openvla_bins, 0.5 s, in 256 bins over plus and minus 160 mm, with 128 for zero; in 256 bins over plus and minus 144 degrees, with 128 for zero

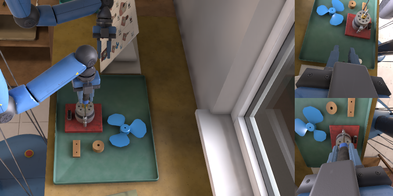R -233 -1 1507, -13 63 77, -95 15 -28, 28. L -183 -179 1686, -3 99 16, -99 0 -16, 28. Base. Camera 1399, 13 -62 -77

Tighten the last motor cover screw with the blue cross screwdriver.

128 125 124 129 124 123 0 128 128 128 128 128 128 75 128 128 128
